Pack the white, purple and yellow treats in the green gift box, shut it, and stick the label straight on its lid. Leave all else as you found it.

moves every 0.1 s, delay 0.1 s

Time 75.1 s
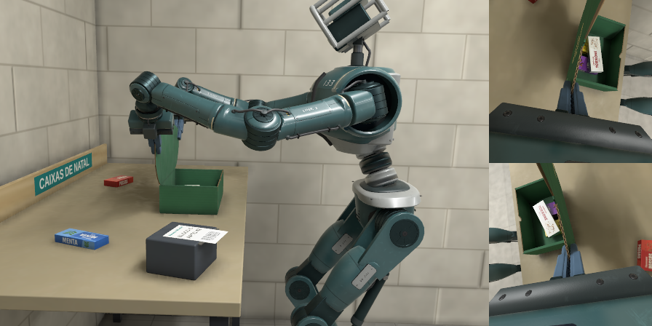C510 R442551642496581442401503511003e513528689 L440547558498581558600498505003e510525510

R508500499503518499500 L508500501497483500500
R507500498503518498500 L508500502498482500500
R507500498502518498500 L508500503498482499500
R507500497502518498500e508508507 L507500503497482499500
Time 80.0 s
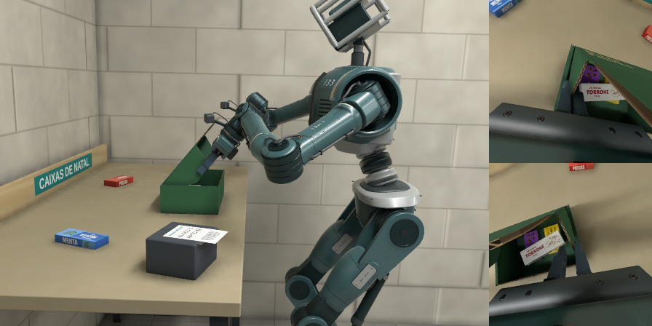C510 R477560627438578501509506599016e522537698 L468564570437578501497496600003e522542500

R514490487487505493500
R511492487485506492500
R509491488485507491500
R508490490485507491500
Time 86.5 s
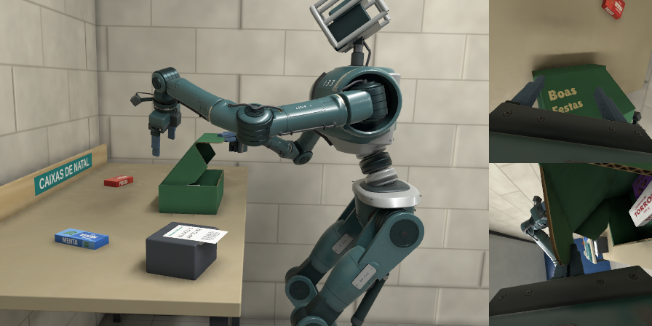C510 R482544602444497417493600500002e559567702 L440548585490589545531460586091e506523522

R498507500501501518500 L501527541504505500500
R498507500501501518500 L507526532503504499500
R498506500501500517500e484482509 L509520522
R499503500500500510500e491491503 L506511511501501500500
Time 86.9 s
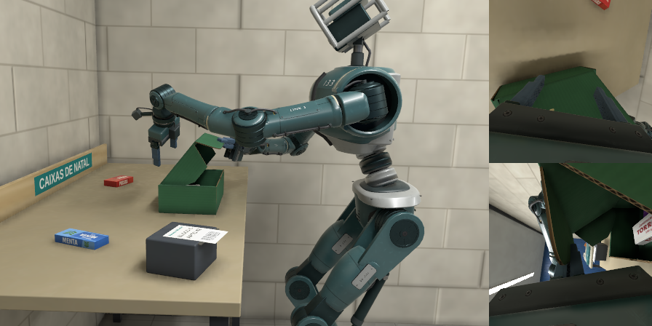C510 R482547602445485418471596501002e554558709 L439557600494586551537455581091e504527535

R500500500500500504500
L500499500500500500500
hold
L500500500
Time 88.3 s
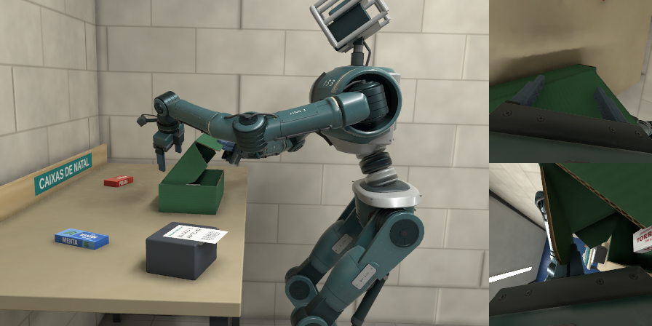C510 R481548602448479417460592502002e552556710 L442563606496586552538454580091e505530535

R500501500500500500519 L508507501500501496500
R499505500499500493500 L505503500
R498510500499500486519 L503502500
R499510500499500483500
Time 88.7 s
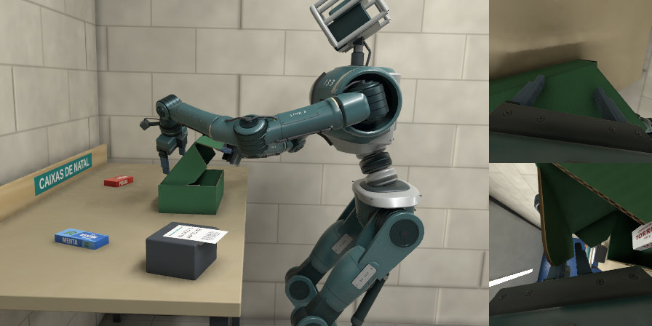C510 R481549602446482418467594501022e552557710 L445565606499586552538453579091e505531535

R499508500499499482507
R499510500500499482500
R499511500500500482505e515521484
R499513500500500482500 L501503500500500500500
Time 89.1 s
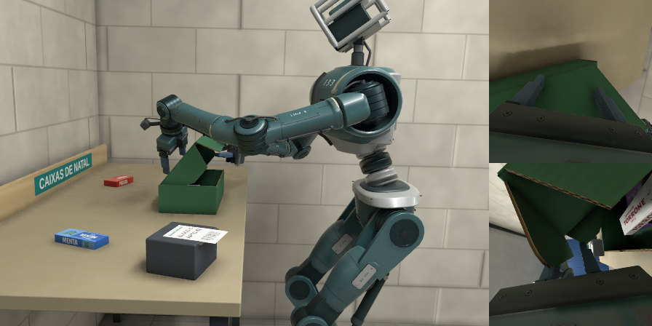C510 R481552602444494417489599500034e558563706 L445565606499586552539453579091e506532534

R499515500500500481504 L502503500500500501500
R500516500500501481500 L503503500500500502500
R500517500500501481500 L503503500500500503500
R500516500499500481500 L503504500499501503500
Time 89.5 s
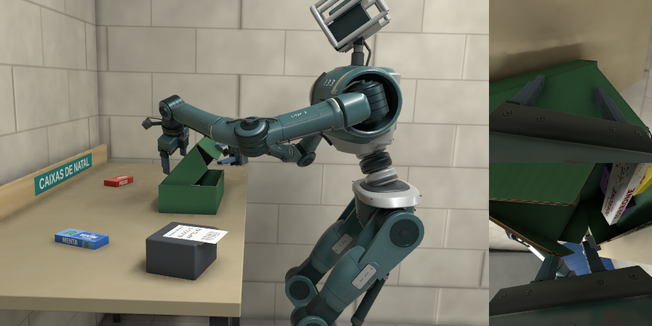C510 R481558602444510418519598499044e562570700 L446565606495586552541455579091e506532533

R501516500499500481500 L503505500499501504500
R502515500500500481500 L504505500498502505500
R502512500500500483500 L504504500498502504500
R500507500500500489500 L503504500
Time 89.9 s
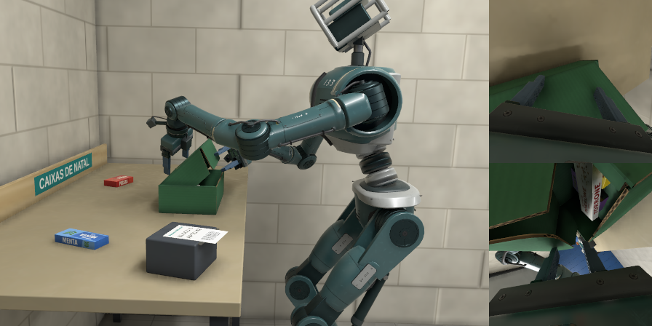C510 R483564602449523417544590498044e562572698 L446565606490586550546460579091e507534530

hold
hold
hold
R499504503500500492506e495496504 L502504500499501501500
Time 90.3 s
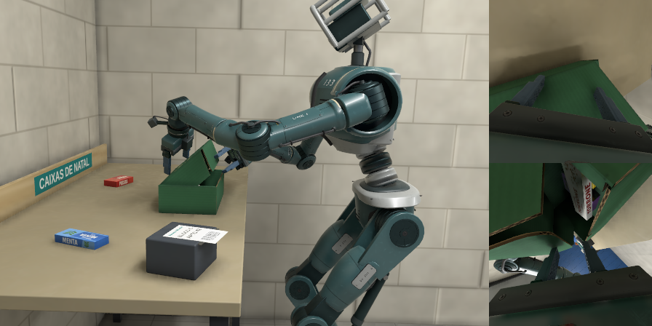C510 R483565602451526417550587498044e562572697 L447565606489586550547460579091e507534529

R500507506500500486514e493494505 L503505500498502503500
R500511505500500488500e497497503 L504506501498502504500
R500513503500501494505e502500501 L504506501497502505500
R501513502 L504507500497503507500
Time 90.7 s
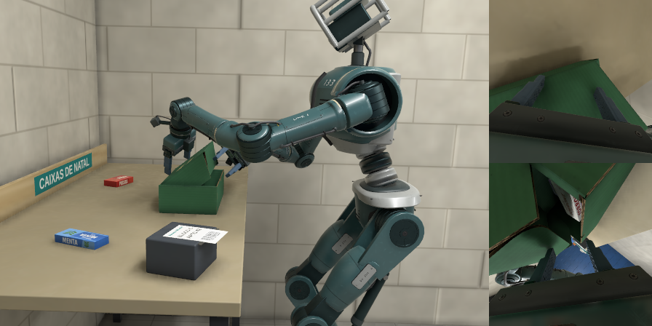C510 R484567603456533416562579498057e560570698 L447566606486586549549463579091e508535528

R502513502 L504507500496503507500
R502512502 L504508500496502507500
R502511502500501500495 L503508501496502507500
R502510502500501501500 L503509499495502507500
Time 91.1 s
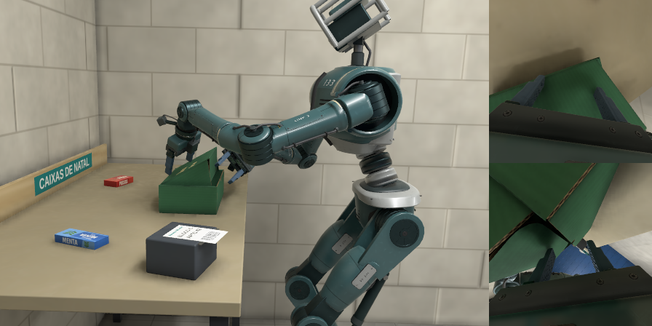C510 R486573603457534416563578498059e563571699 L448567606476585547555472579091e509536525

R504508502500501502492 L503509500495502507500
R508503501 L504508500496502506500
R513498501 L503507500497502504500
R517493505 L502508499497502503500
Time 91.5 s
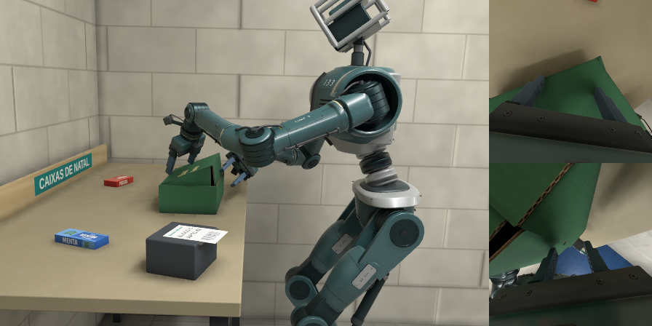C510 R489576603456533417562578499049e567572699 L449568606470585544558480579091e509537523

R519490510501500501495 L501505500497501504500
R516484513504496504500 L502506500496501507500
R511480515507493507500 L502507500495501510500
R509478516508492509500e492474526 L502507500494501511500
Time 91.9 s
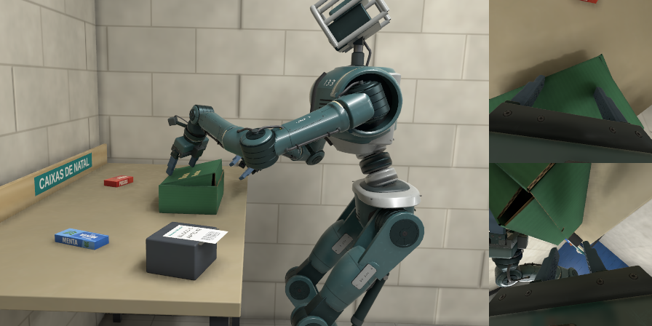C510 R496571607456534417560580501045e572568705 L449569606464583542560487579091e510538522

R508478516508491509496 L501506500494501512500
R506479516509491509500 L501506500495501512500
R505481514508492509500 L501506500496500511500
R505484511507493507500 L501504499498500508500
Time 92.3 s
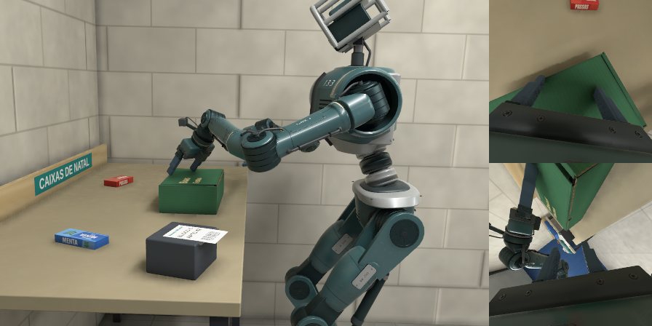C510 R500561615463540416545587521041e568557715 L450571606448578536562505579091e511540521

R504489508505495505500 L500503499499500505500
R501494504
hold
hold
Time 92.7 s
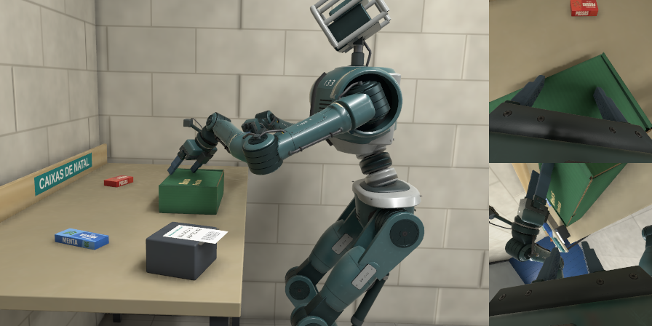C510 R501557618465543417539588529041e567551719 L450571606443574535561509579091e512541519

R500501500
hold
L500502500
L500497499
L500490499499500500460
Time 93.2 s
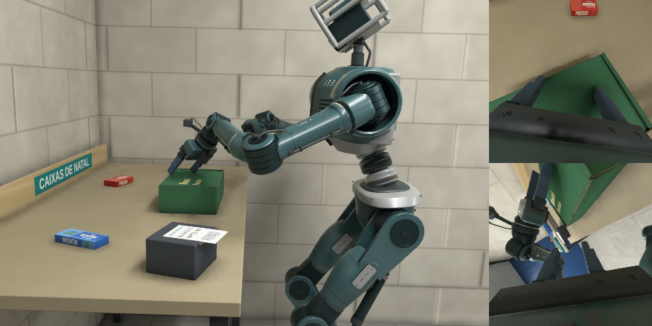C510 R501557618465543417539588528041e567551719 L450571606444574536561509579092e512541519

L499485500499500501460
L499486500500500501460
L500492500500500500460
L500498500500500500460
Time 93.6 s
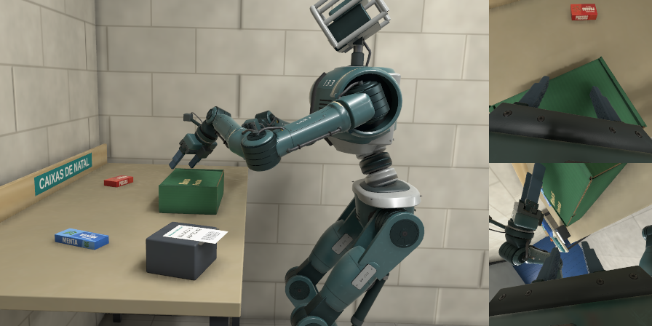C510 R501557618465543417539588528041e567551719 L450566606443575535561510579072e511539520

L500500501500500500465
hold
hold
hold
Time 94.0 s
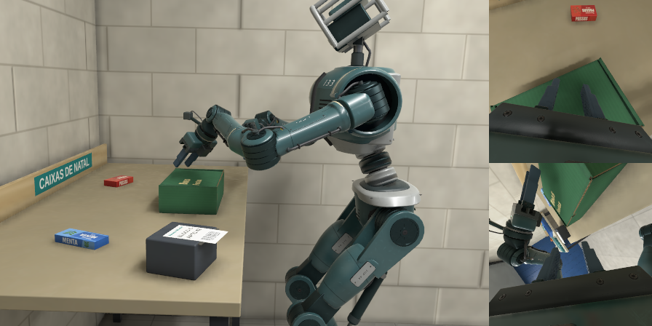C510 R501557618465543417539588528041e567551719 L450566606443575535561510579036e511538520

hold
B499500501
B493501511
B481501528
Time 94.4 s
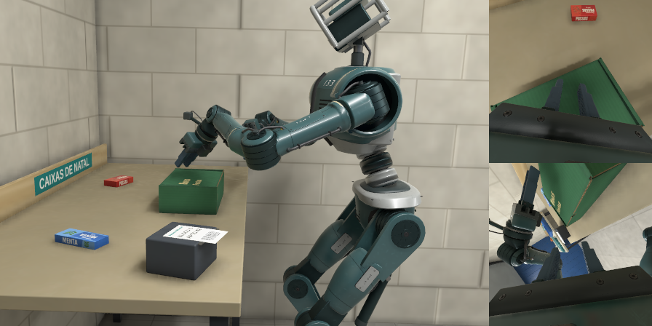C510 R501557618465543416539588529041e567551719 L450566606443575534561510579028e511538520

B470502545
B464502553
B465502553
B472501542
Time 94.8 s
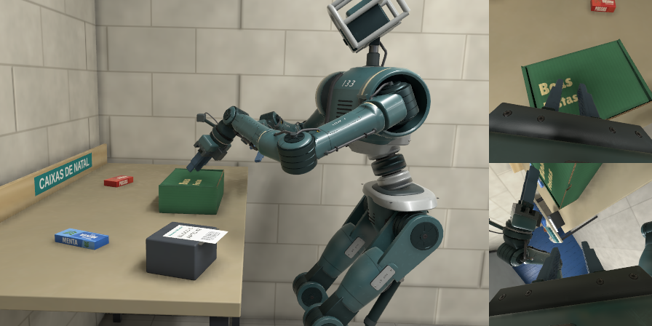C510 R513557604477543413534588534041e564551715 L463566585439575526549510586028e532538510

B484501524
hold
hold
hold
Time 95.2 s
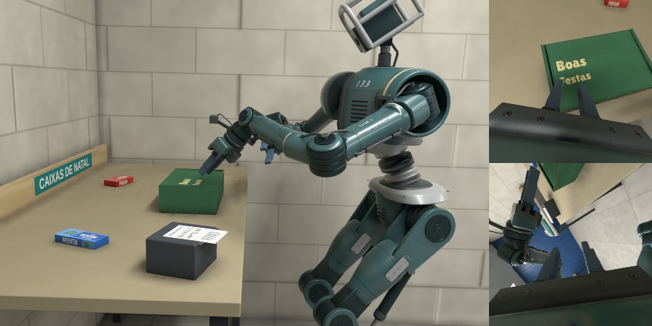C510 R518557599482543411532588536041e563551711 L471566577437575523544510589028e548539504

hold
hold
hold
L503500487505497499500
L507501473510494499500
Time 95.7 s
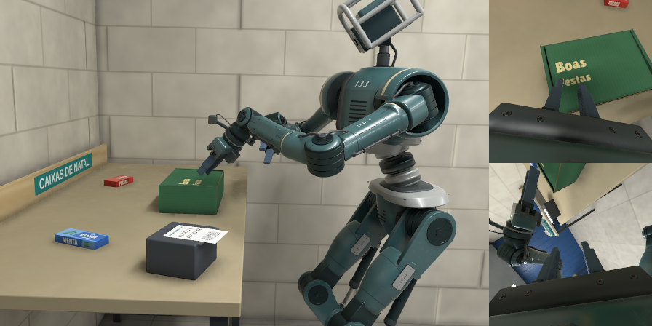C510 R518557599482543411532588536041e563551712 L470566577437575523544510589028e547539505

L510502461513492498500
L512501457515491497500
L514500454516490497500
L515500454516489497500
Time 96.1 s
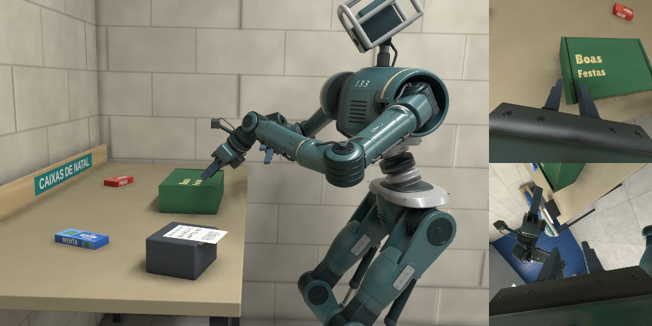C510 R518557599482543411532588536041e563551712 L474566562437572529534492594028e558542492

L515500453515489497500
L515500453515490497500
L515500454516490497500
L515499455516490498500e541487475
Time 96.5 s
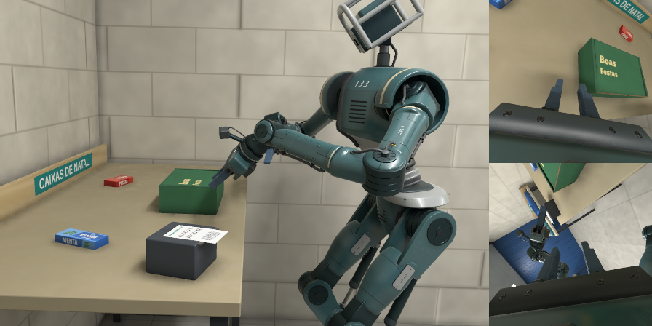C510 R518557599482543411532588536041e563551712 L481566542434567535518468593028e576543478

L515499456515490498500e540485478
L514500457515490497500
L513500458516490497500
L513499459516489498500
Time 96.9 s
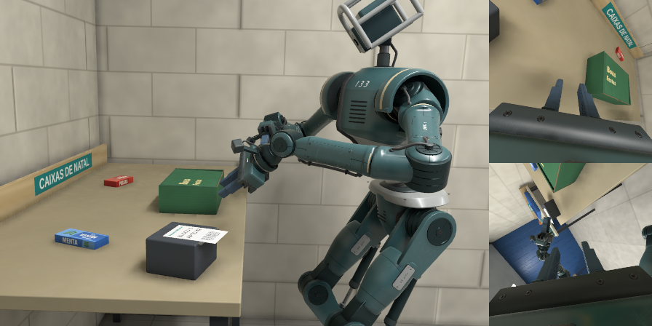C510 R518557599482543411532588536041e563551712 L488565523431560540502447585028e593537468

L513500460515489498500
L512500461515490498500
L511500461516490498500
L511500461516490498500
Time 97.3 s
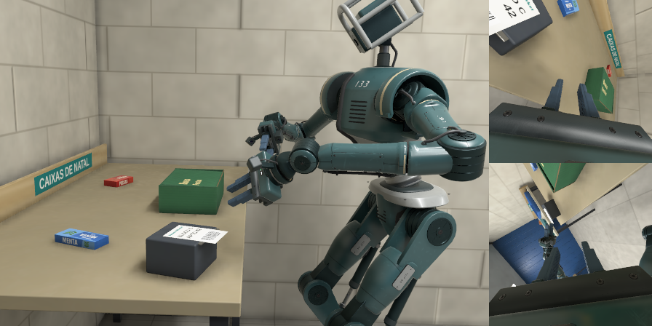C510 R518557599482543411532588536041e563551712 L493565505426553542488428569028e607530464

L510500461516489498500
L510499462516489498500
L509499461516490498500
L508500460516490499500
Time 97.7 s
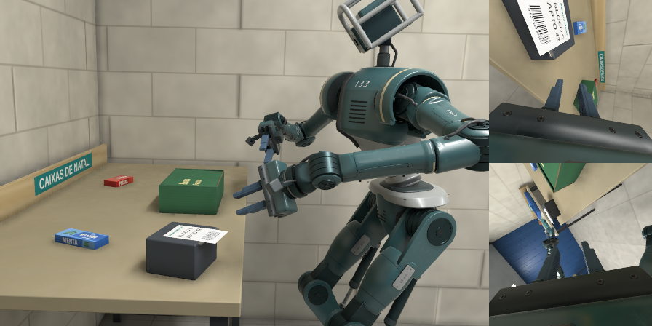C510 R518557599482543411532588536041e563551712 L497565490421545542478416550028e615525463

L508501459516490498500
L506501459516490498500
L503501463513491499500
L501502470510493499500
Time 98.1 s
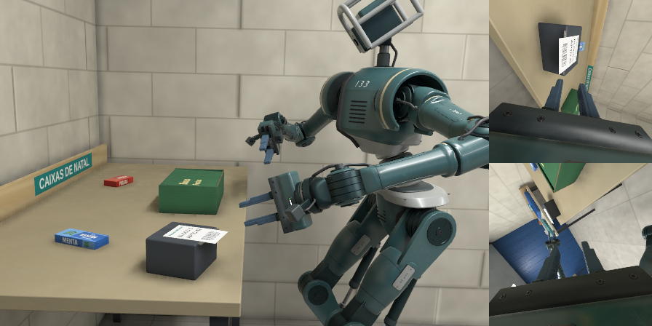C510 R518557599482543411532588536041e563551712 L501565470416537539469407521028e618525463

L500502483506496499500
hold
hold
hold
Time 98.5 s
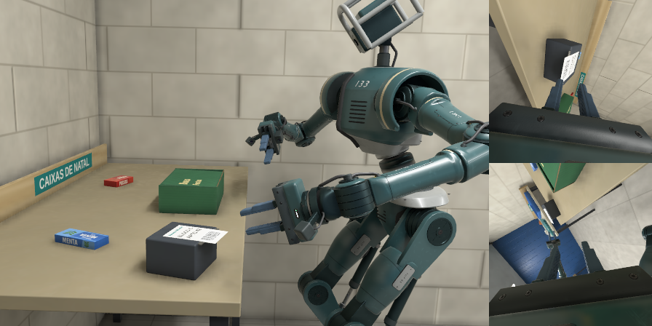C510 R518557599482543411532588536041e563551712 L502566461413534537467406510028e618527464

hold
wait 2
L499499500
hold
L500500500
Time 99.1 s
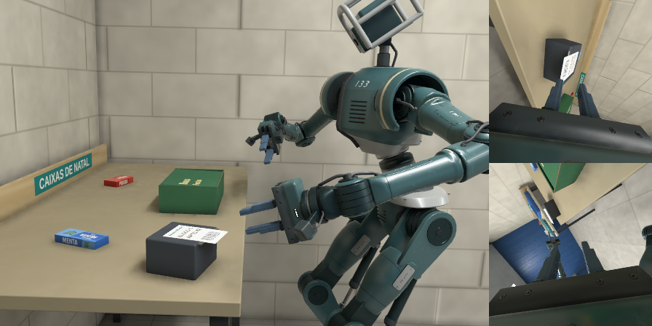C510 R518557599482543411532588536041e563551712 L501565462413534537468406510028e618527464

hold
L499502501
L494510505
L487519509
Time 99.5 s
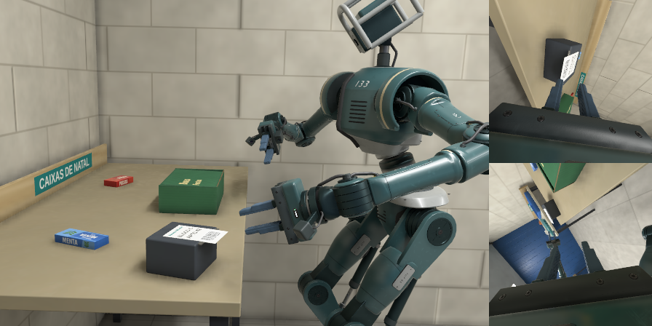C510 R518557599482543411532588536041e563551712 L501566462413534537467406511028e618527464

L478522511
L473519512500500500496
L473510511
L477502509
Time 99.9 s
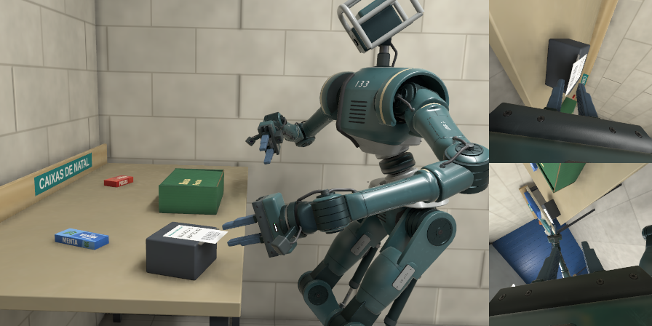C510 R518557599482543411532588536041e563551712 L493574466414534537467406510024e610537466

L487499505
L496499501
hold
L500500500500500500476
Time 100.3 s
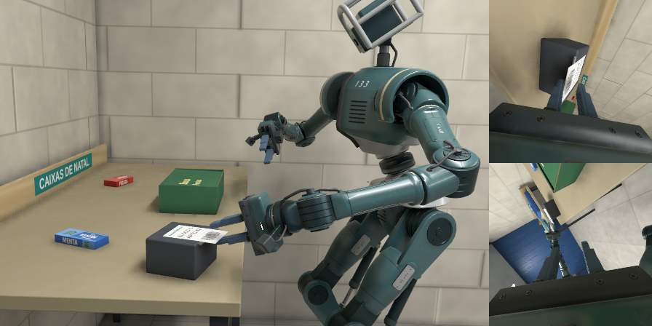C510 R518557599482543411532588536041e563551712 L486574468413534537467406510024e605540468

hold
hold
hold
hold
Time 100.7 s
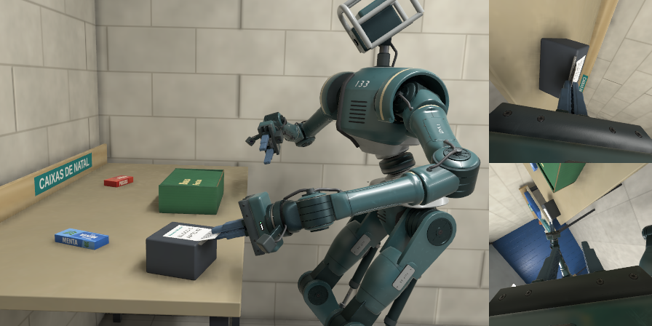C510 R518557599482543411532588536041e563551712 L486574468413534537467406510002e605540468

hold
hold
hold
R503500515503497504500 L499488500
R505501530506494507497 L496473502
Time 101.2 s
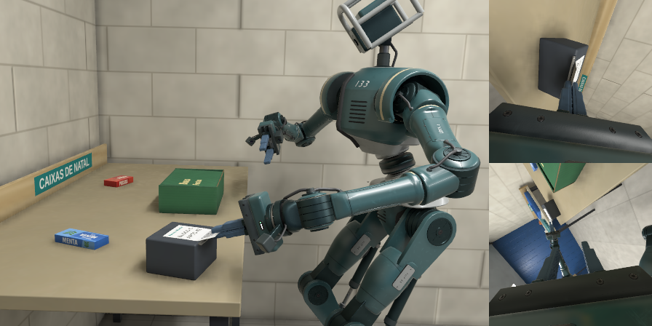C510 R518557600483543411532588536041e563551712 L486574469413534537468406510000e605540468

R504501537508490509500 L490460507500499501500
R498500536508488511494 L486462514501498502500
R490499532508486511500 L483468527503497506500
R485497528508486510494 L484475540505496509500
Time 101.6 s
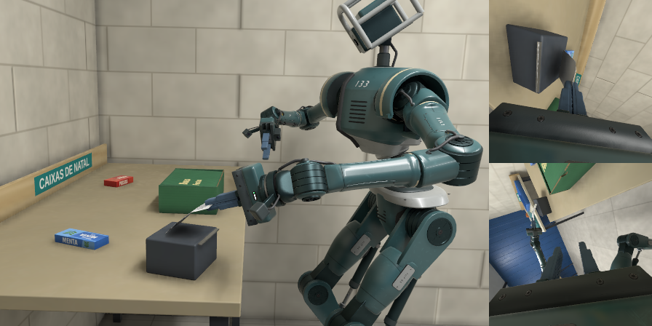C510 R518557615489551415512586550032e569535722 L481558473412531535470405508000e604533465

R480496523507486511500 L486479546507496512500
R476497518507486511495 L490479548508496513500
R473498514508486512500 L493481549508496512500
R470499511508488513495 L494484550507497510500
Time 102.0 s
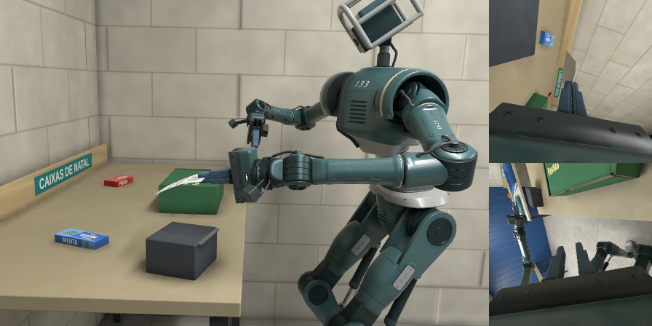C510 R509556625498559420487580559021e565535721 L476549493406512532486401497000e602536467

R469499508508490514500 L495485550505497507500
R469499506508491515496 L496487550503497504500
R468500505509492515500 L497489549501497501500
R468500503509493515497 L497494549500497498500
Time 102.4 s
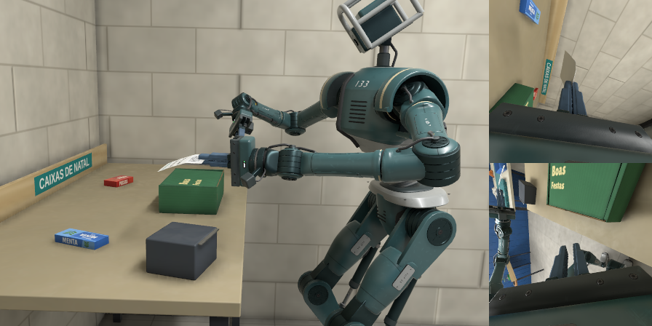C510 R495556628497568427461566564012e554540714 L474543515404501528496401490000e595534467

R468500502509494515500 L497497550498497495500
R468500502510494516500 L497499551497498493500
R468501501510494516500 L497500551496498492500
R468502500510495515493 L498502551496498491500
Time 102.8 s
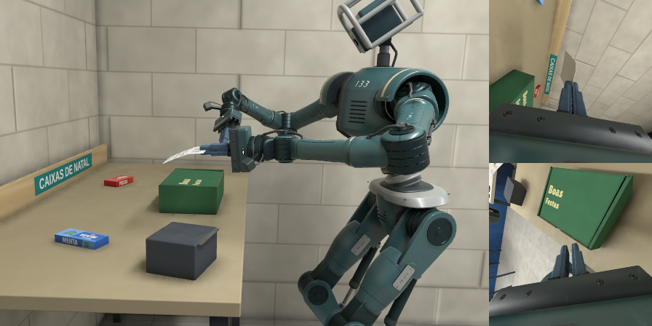C510 R481556629487576437441545567007e545541707 L473541537403509524489401492000e581530470

R467502499510495515500 L498503551496498491500
R466502499510495515500 L497505550496497492500
R465503498510494515500 L497506550496497493500e458498535
R466505497510493514500 L497508550497498493500
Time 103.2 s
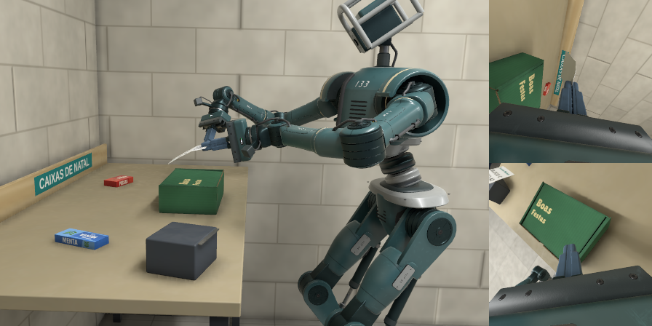C510 R467557629474581447428520566000e537540701 L471543560405523519476403498000e562529481

R470506497509494512500 L497509550497498494500
R477505498506495509500 L497510550498498495500
R487503499503497505500 L497512550498498497500
L496513549498499498500e479507547
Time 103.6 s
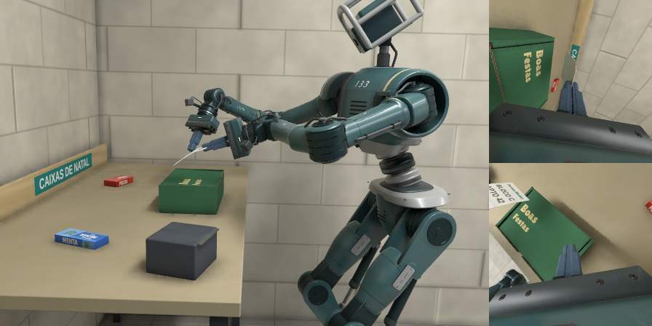C510 R455559628466582454420501560000e531539694 L470547582406532515468405501000e547530500

L496515548499499498500e483506547
L496516546e487507546
L497515539500499499500
L497511529
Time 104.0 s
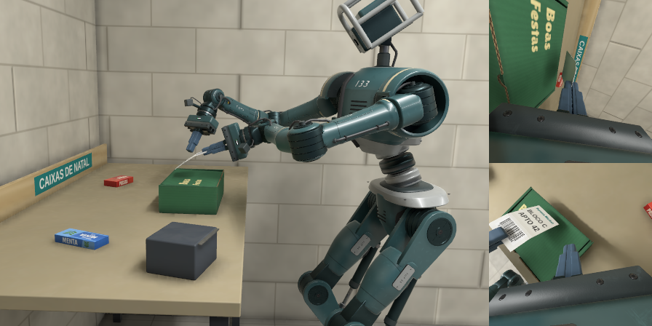C510 R455559628466582454420500560000e531539694 L468554602407534513466406502000e539533520

L499506515
L500502505
R500500500
hold
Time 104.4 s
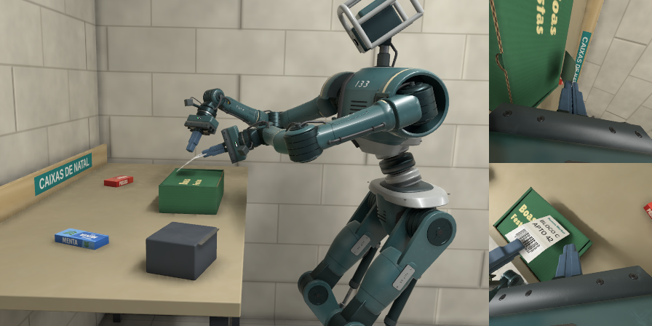C510 R455559628466582454420500560000e531539694 L468556608407534513466406502000e538535529

hold
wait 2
R499501500
hold
hold
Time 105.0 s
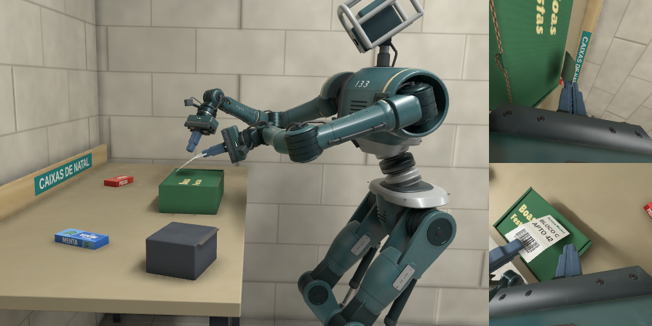C510 R454559628466582454420501560000e531539694 L468556608407534513466406502000e538535529

hold
L502505498
L503510496500499500500
L504512497
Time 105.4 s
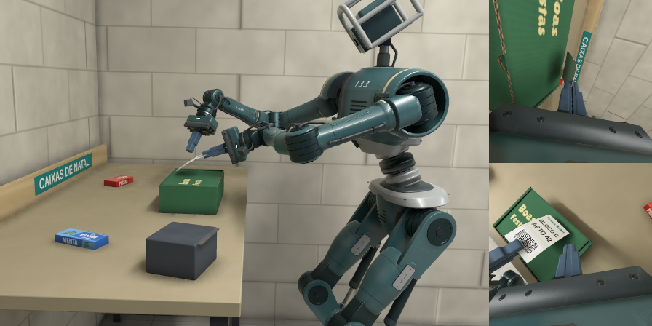C510 R454560628466582454420501560000e531539694 L468557608407534513466406502000e538536528

R500501498 L504512499
R498505488 L505512500
R496511476500501500500 L505512500
R495518464 L505512499
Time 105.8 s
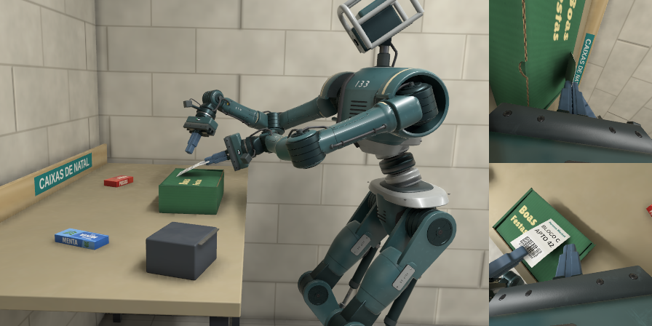C510 R454561624466582454420501560000e530540692 L470563607407534512466406501000e539539528

R495522459 L505512499
R497521465 L504513500
R498518475 L503512500
R499517487 L502507501
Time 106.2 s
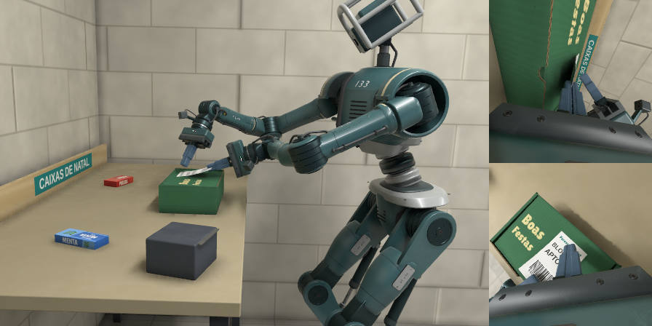C510 R452570609465582454421500561000e526543682 L472568607407534512466406501000e541542528

R500516496 L501502500500500500512
R500510500
hold
hold
